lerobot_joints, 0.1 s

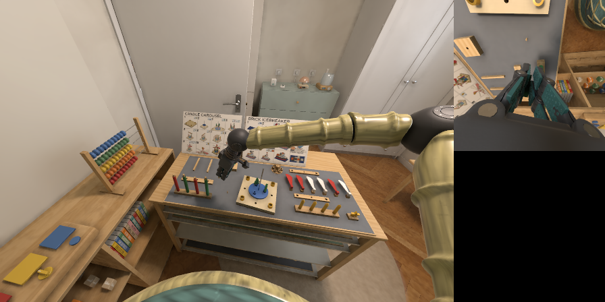R joints 107 18 73 113 95 55 20, 608 185 176, 8 32 -95, -96 30 2, 9. Torso joints 590. Base. Camera 133 24 701, 76 22 -61, 28 -96 0
{"j1.pos": 107.1, "j2.pos": 18.1, "j3.pos": 72.9, "j4.pos": 112.6, "j5.pos": 95.1, "j6.pos": 55.1, "j7.pos": 20.4, "grip.pos": 8, "t1.pos": 589.7, "forward.pos": 0.0, "left.pos": 0.0, "turn_left.pos": 0.0}

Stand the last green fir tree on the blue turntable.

{"j1.pos": 108.3, "j2.pos": 23.6, "j3.pos": 70.9, "j4.pos": 117.4, "j5.pos": 93.2, "j6.pos": 54.6, "j7.pos": 24.9, "grip.pos": 0, "t1.pos": 588.9, "forward.pos": 0.0, "left.pos": 0.0, "turn_left.pos": 0.0}
